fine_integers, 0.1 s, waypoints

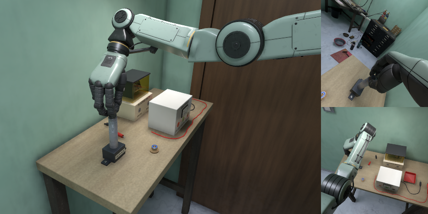R 768 114 173, 0 0 -100, -18 98 0, 11, tips 20 41 149, 31 71 150, 8 71 149, -13 51 67. Camera 359 542 484, 44 -77 -45, -85 -52 6
76765,11369,17280,-2903,31258,38,1106,1986,4073,14865,3126,7120,14993,752,7059,14947,-1341,5089,6739

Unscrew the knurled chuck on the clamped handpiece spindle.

76813,11362,17254,-2838,31338,-37,25,2086,4073,14865,3126,7020,14993,752,6959,14947,-1339,5092,6731
